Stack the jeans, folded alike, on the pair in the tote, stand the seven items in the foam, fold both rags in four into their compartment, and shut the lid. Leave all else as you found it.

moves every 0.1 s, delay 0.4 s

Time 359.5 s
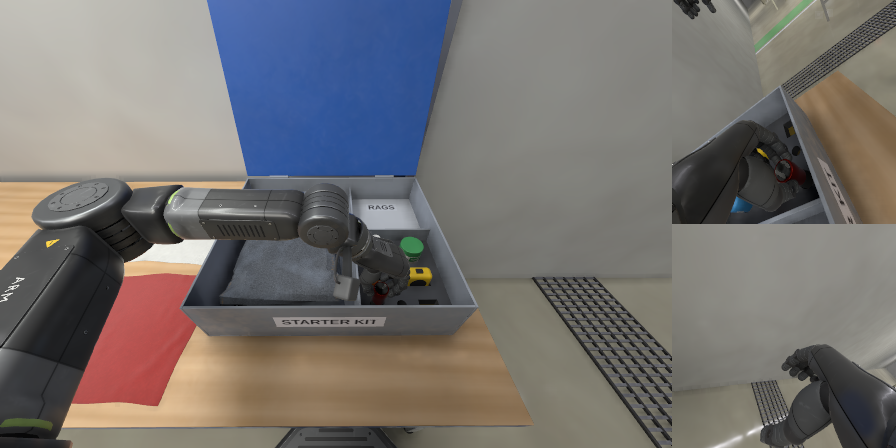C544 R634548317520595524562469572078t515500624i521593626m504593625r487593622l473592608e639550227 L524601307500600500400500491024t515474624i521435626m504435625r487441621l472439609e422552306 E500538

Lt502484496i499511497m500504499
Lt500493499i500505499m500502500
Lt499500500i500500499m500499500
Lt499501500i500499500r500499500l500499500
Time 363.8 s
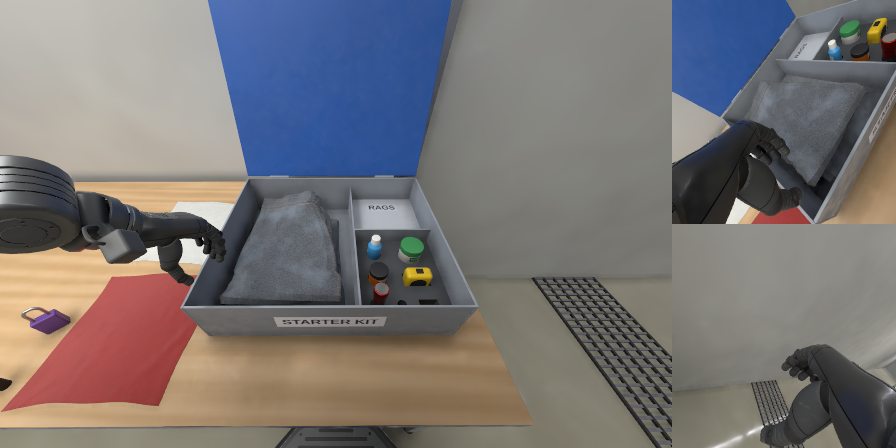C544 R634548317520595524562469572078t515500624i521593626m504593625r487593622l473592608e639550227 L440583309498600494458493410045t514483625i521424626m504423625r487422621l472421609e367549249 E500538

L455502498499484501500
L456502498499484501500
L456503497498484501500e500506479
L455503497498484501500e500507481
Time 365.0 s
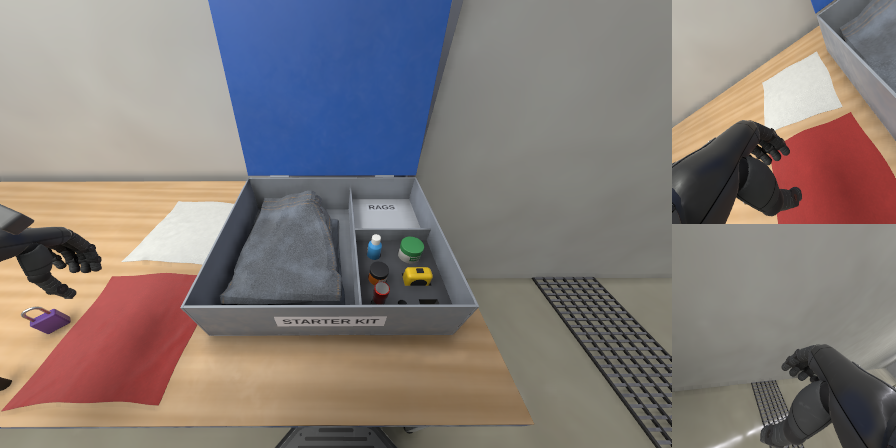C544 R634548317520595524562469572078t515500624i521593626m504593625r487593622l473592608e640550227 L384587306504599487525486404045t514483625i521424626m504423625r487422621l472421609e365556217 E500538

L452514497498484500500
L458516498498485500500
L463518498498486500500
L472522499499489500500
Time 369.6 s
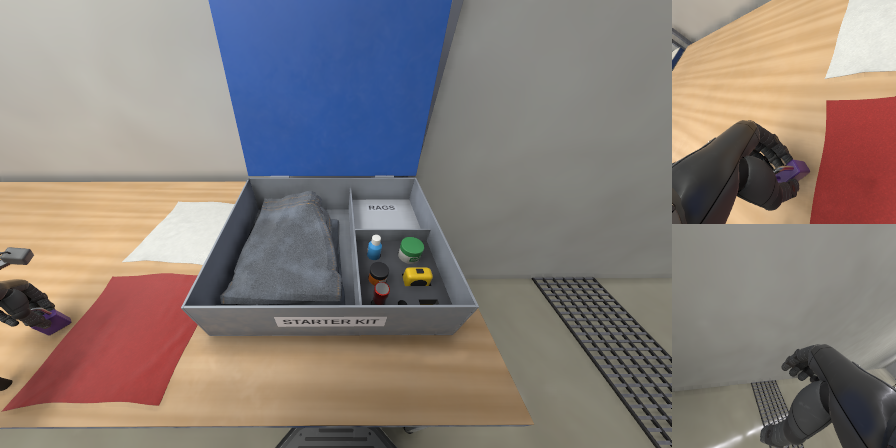C544 R634548317520595524562469572078t515500624i521593626m504593625r487593622l473592608e640550227 L343621303514598485568480430019t515473625i521440626m504441626r487440622l472438609e365555216 E500538

Li500512496m500507497r500502500l500501500
hold
hold
hold
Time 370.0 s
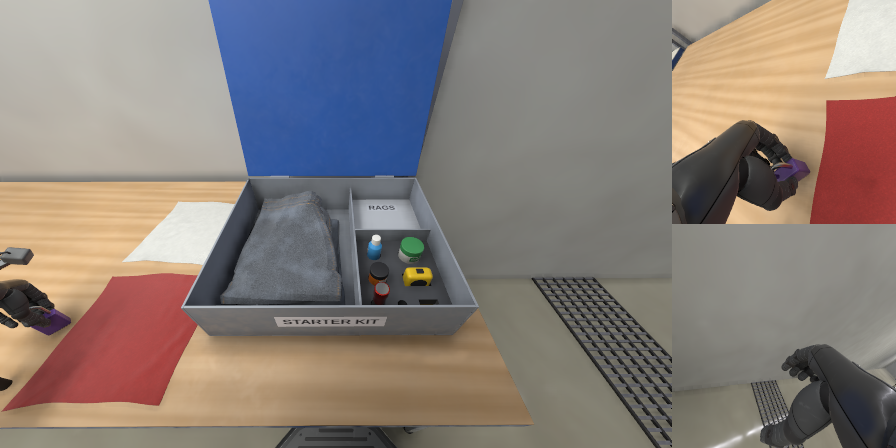C544 R634548317520595524562469572078t515500624i521593626m504593625r487593622l473592608e640550227 L343621303514598485568480430016t516470623i521439625m504440625r487444622l473443609e365555216 E500538

L500492501
L500484501
L501475502500501501500e500504497
L504469502500502501500
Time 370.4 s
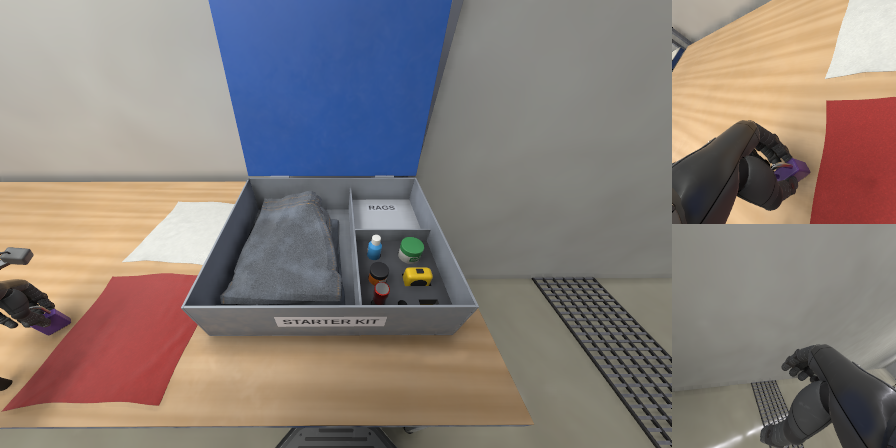C544 R634548317520595524562469572078t515500624i521593626m504593625r487593622l473592608e640550227 L343621303514598486568480430015t516470624i522439625m503440625r487445622l473444609e365555216 E500538

L508463503501504501500
L513461503501506501500
L523462504501508501500
L532464505501509501500
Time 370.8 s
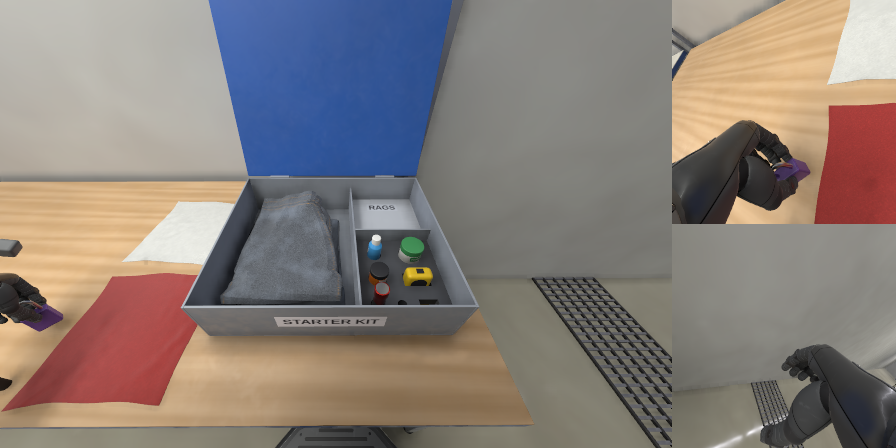C544 R634548317520595524562469572078t515500624i521593626m504593625r487593622l473592608e640550227 L343614303513598485568480429015t516470624i522439625m503440625r487445622l473444609e365555215 E500538

L539469505501509501500
L542474504501509501500
L543480504501509500500
L541484504501510500500
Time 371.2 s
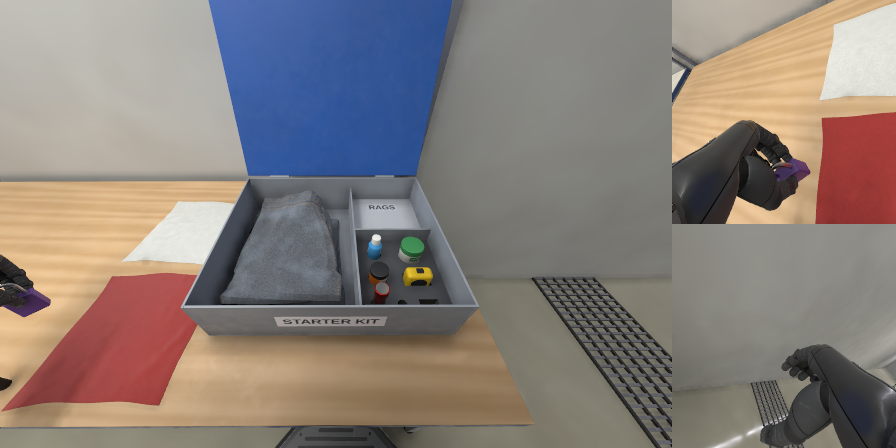C544 R634548317520595524562469572078t515500624i521593626m504593625r487593622l473592608e640550227 L348600304511598486562482424015t516470624i522439625m503440625r487445622l473444609e365556214 E500538

L541488504501510500500
L542489504501510500500e498501510
L544490504501510500500e498501513
L545491504501510500500
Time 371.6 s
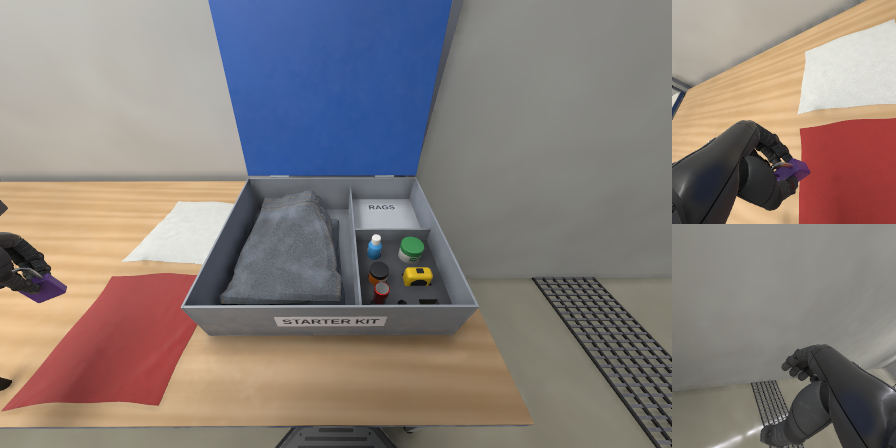C544 R634548317520595524562469572078t515500624i521593626m504593625r487593622l473592608e640550227 L366589306508599487551485415015t516470624i522439625m503440625r487445622l473444609e365555215 E500538

L546492503501510500500
L547493503501510500500
L547493503501510500500t501483495m501507497
L547494503501510500500
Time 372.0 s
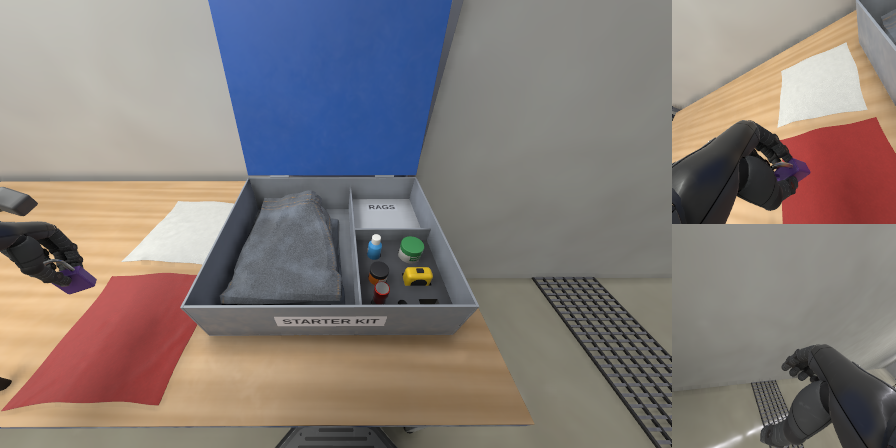C544 R634548317520595524562469572078t515500624i521593626m504593625r487593622l473592608e640550227 L384584307505599488538487409015t516470624i522439625m503440625r487445622l473444609e365555219 E500538

L547495503501510500500
L546497502501510500500
L546497502501510500500
L546498502501509500500
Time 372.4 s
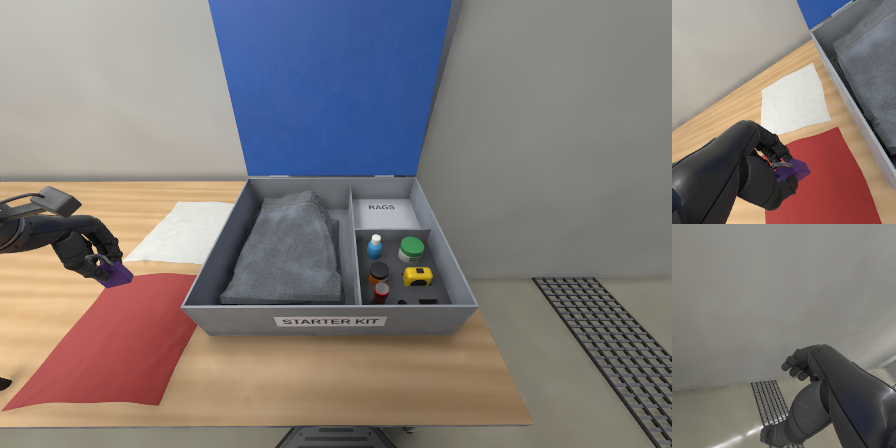C544 R634548317520595524562469572078t515500624i521593626m504593625r487593622l473592608e640550227 L403582308502599489525489404015t516470624i522439625m504440625r487446622l473444609e364553226 E500538

L546499502501507500500e508488538
Re500500500 L545500502501505500500e511486540
L546500502500504499500e515485544
L545501502500503499500
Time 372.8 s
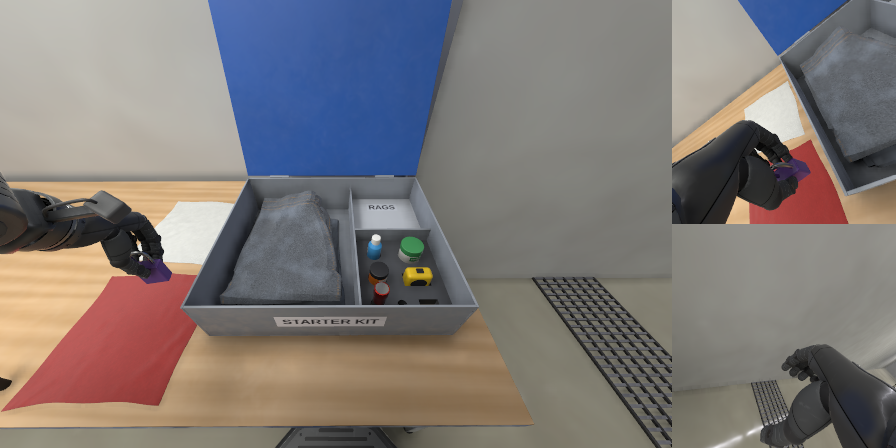C544 R634548317520595524562469572078t515500624i521593626m504593625r487593622l473592608e639550227 L422580309500600490511490401015t516470624i522439625m504440625r487446622l473444609e365551238 E500538

L545499502500503499500
L545500501500504500500
L545500500500504500500
L545500500501504500500e533486542
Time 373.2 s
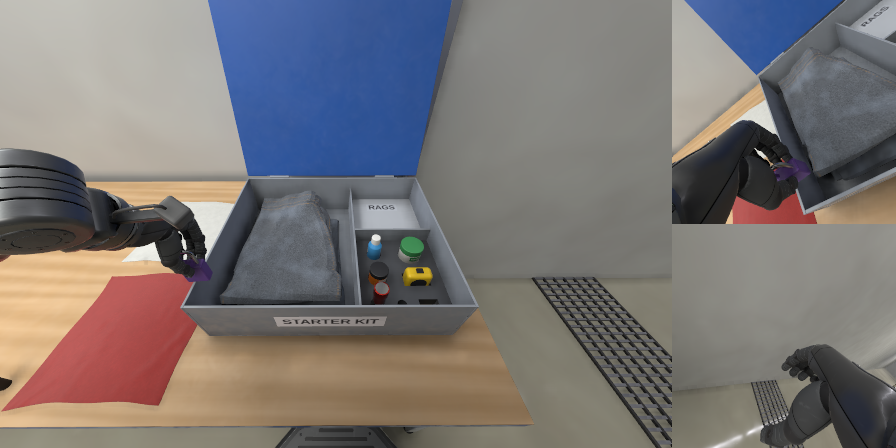C544 R634549317520595524562469572078t515500624i521593626m504593625r487593622l473592608e639550227 L438581309500600491505491401015t516470624i522439625m504440625r487446622l473444609e369546255 E500538

L545500501501504499500e537487539
L544500501500504499500e539489536
L545500500500504499500e541489534
L544500500500503500500e541490531
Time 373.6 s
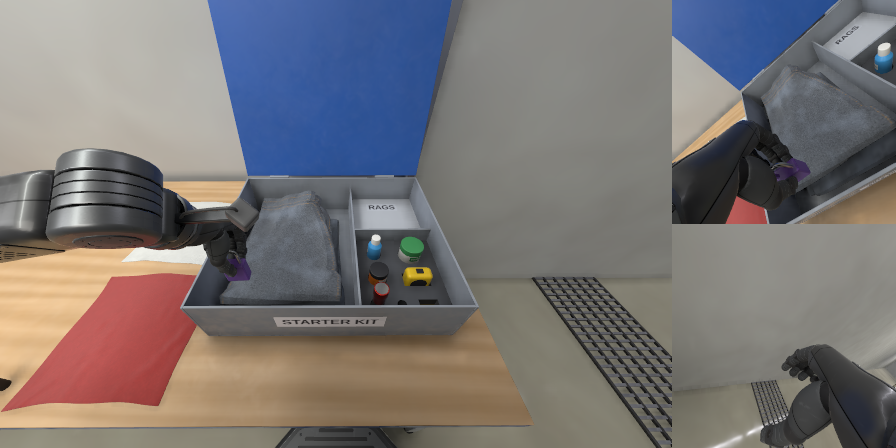C544 R634548317520595524562469572078t515500624i521593626m504593625r487593622l473592608e639550227 L457581310499600491500491400015t516470624i522439625m504440625r487446622l473444609e379541274 E500538

L544500500500504500500
L544501500500504499500
L544501500501504499500
L544501500501503499500
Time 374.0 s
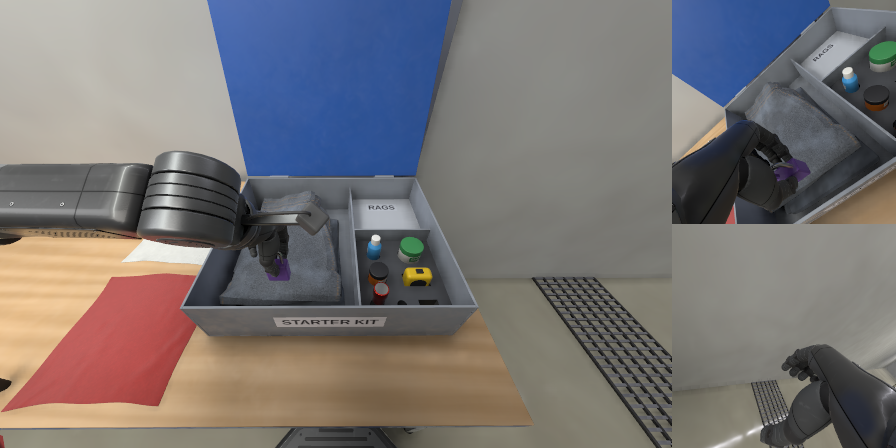C544 R634548317520595524562469572078t515500624i521593626m504593625r487593622l473592608e639550227 L478581310499600492494492401015t516470624i522439625m504440625r487446622l473444609e395536289 E500538

L544500500501504500500
L545500500500504500500e547494512
L544501499
L545501499500501499500
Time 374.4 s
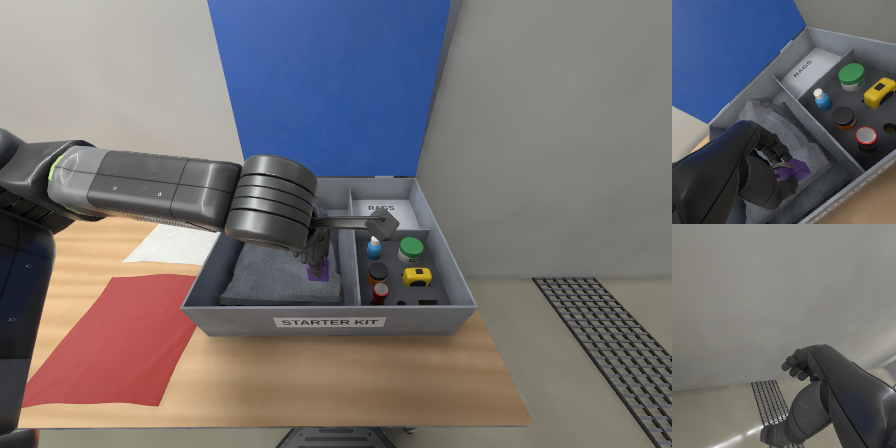C544 R634549317520595524562469572078t515500624i521593626m504593625r487593622l473592608e639550227 L494582310499600492489492401015t516470624i522439625m504440625r487446622l473444609e413534300 E500538

L546501500500500499500
L548502500499499499500
L548503499499498500500
L547504499499497500500e550501496
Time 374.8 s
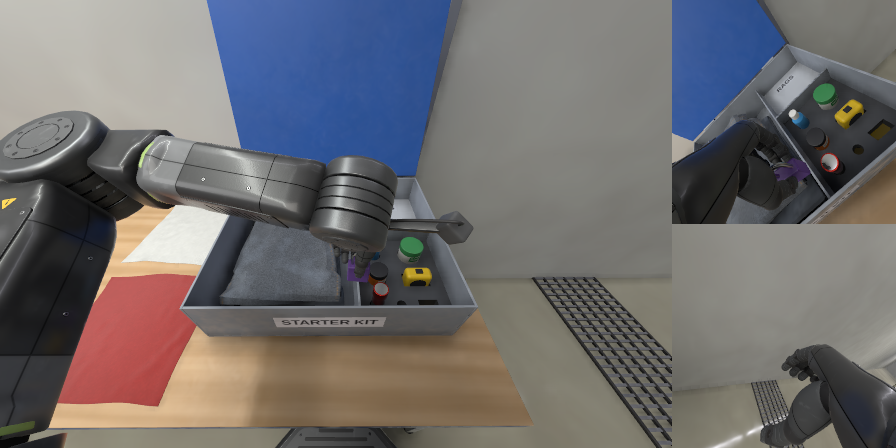C544 R634549317520595524562469572078t515500624i521593626m504593625r487593622l473592608e639550227 L513583310498600492485492402015t516470624i522439625m504440625r487446622l473444609e431532305 E500538

L543506499499497500500e548501493
L539509500499497499500
L532517499498495499500
L524526499496492499500
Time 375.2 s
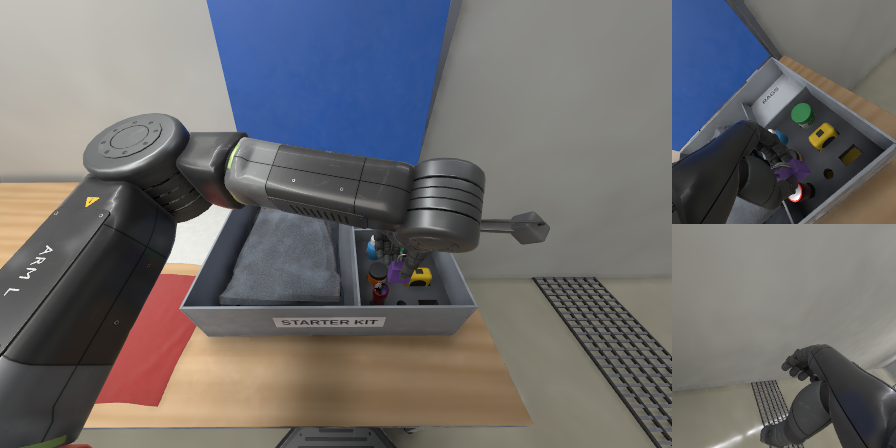C544 R633549317520595524562469572078t515500624i521593626m504593625r487593622l473592608e639550227 L535584310498600491486490401015t516470624i522439625m504440625r487446622l473444609e451533306 E500538

L514530500496492500500
L507529500496494500500
L502524499
L500516498499498499500
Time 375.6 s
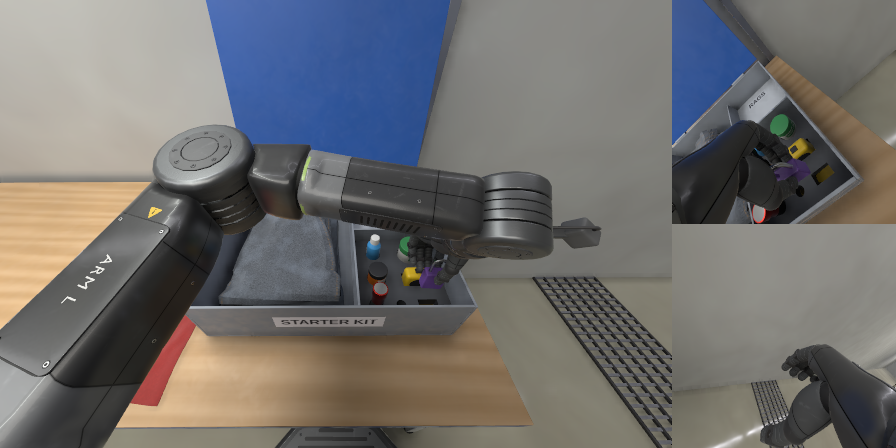C545 R633548317520595524562469572078t515500624i521593626m504593625r487593622l473592608e638550227 L550590310498599487493487401015t516470624i522439625m504440625r487446622l473444609e468535304 E500538

L499508498
L499502499500500500500
hold
hold
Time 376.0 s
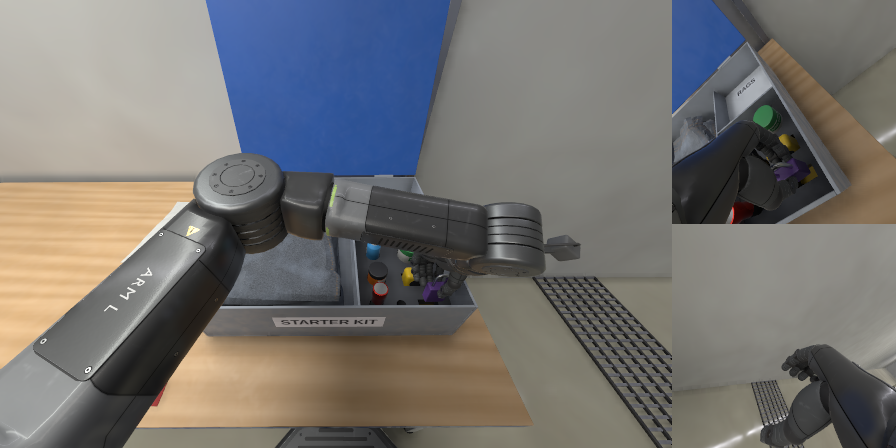C545 R633548317520595524562469572078t515500624i521593626m504593625r487593622l473592608e638550227 L553601309499598483500483402015t516470624i522439625m504440625r487446622l473444609e474543303 E500538

hold
hold
L498498499
L497498498
hold
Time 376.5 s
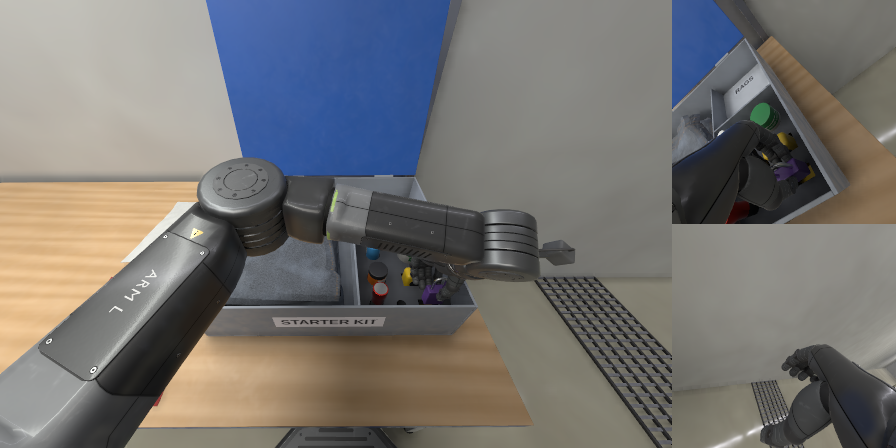C545 R633548317520595524562469572078t515500624i521593626m504593625r487593622l473592608e638550227 L553603309499598482500482402015t516470624i522439625m504440625r487446622l473444609e474544303 E500538

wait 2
L499500500
L499502500500501500500t501484496i498512496m501508497
L500504500500502500500e502508500
L500505500500503500500e500512501
L499505499e500512501
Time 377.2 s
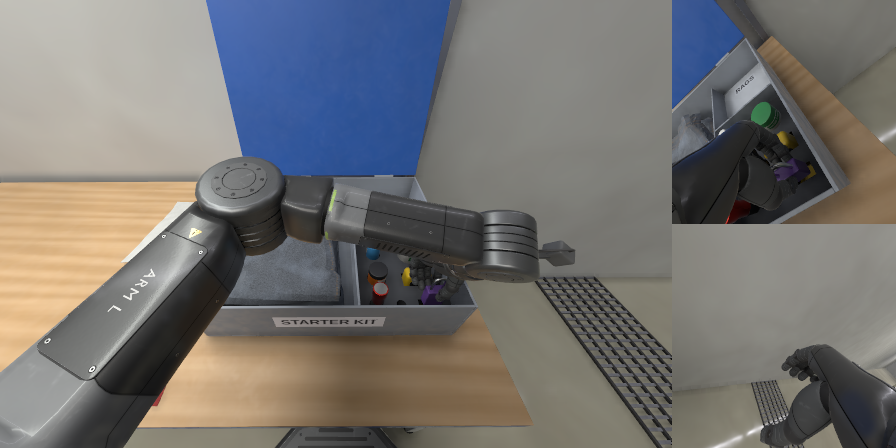C545 R633548317520595524562469572078t515500624i521593626m504593625r487593622l473592608e639550227 L553602309499598482500482402015t516470624i522439625m504440625r487446622l473444609e474544303 E500538

L499505499500501500500
L499504499500501500500
L499504499
L499504499
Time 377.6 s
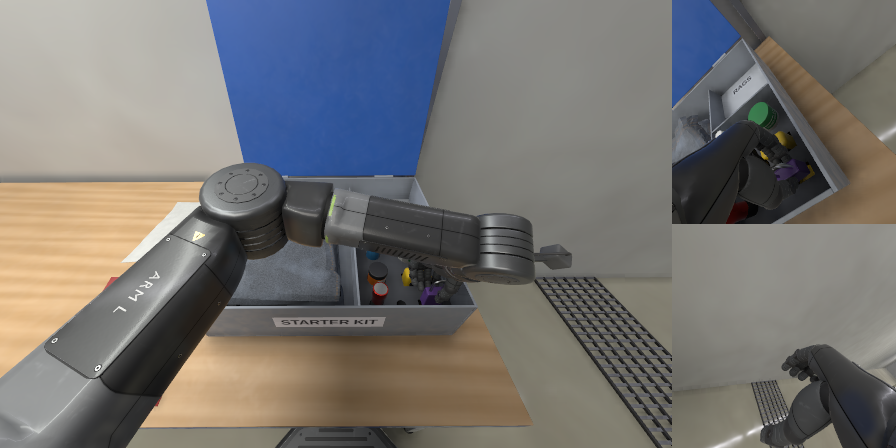C544 R633548317520595524562469572078t515500624i521593626m504593625r487593622l473592608e639550227 L553604309499598482498482402016t516470624i520440625m505440625r487446622l473444609e474547304 E500538

L499505499
L499505499
L499505499e503508499
L499504499e503511499
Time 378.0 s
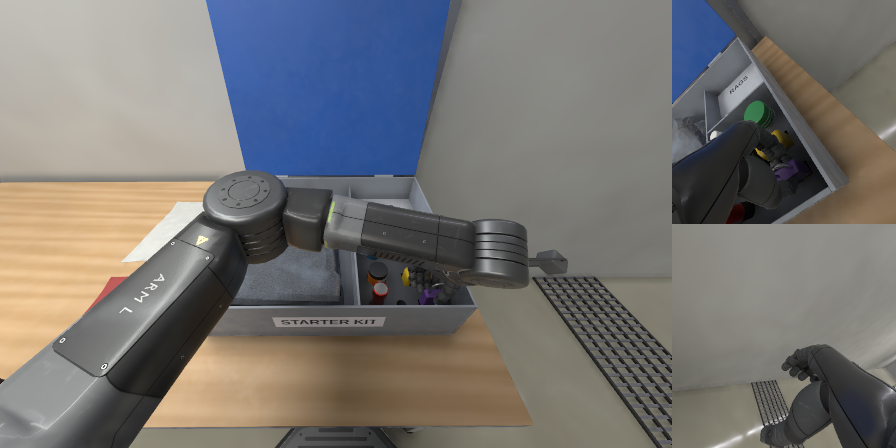C545 R633548317520595524562469572078t515500624i521593626m504593625r487593622l473592608e638550227 L553607309498598482496482402015t516471624i520440625m505441625r487446622l473444609e474549304 E500538

L499504500e501513500
L499505500e501510500
L499505500
R499499500 L499498500t501482494i500510496m500506497r500499500
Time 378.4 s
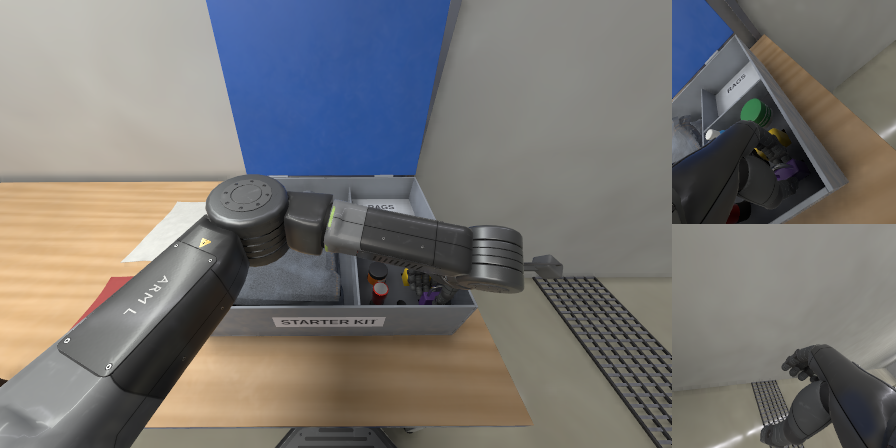C545 R633548317520595524562469572078t515500624i521593626m504593625r487593622l473592608e638550227 L553609309499598482496482402015t516471624i520440625m505441625r487446622l473444609e474551304 E500538

hold
hold
hold
hold
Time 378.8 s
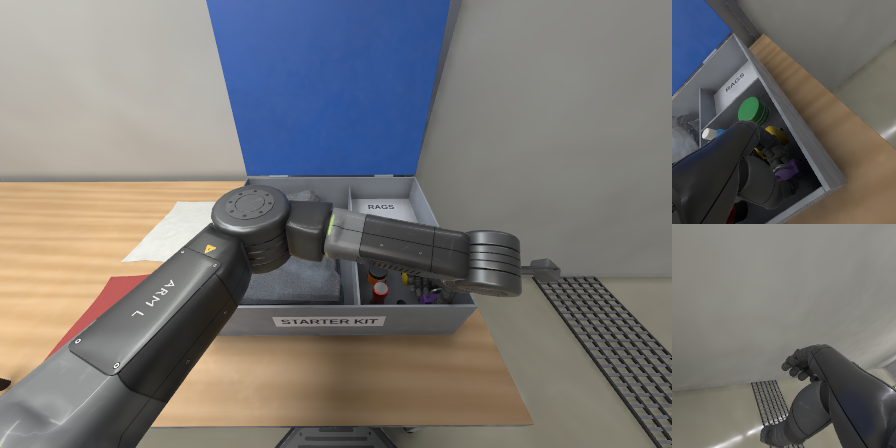C545 R633548317520595524562469572078t515500624i521593626m504593625r487593622l473592608e639550227 L553610309499598483496483402015t516471625i520440625m505441625r487446622l473444609e474554304 E500538

hold
L498499500t500489497i500507498m500504498
L498499499t500497500i500502500m500501500
L498498498t500501500i500499500m500499500r500499500l500499500
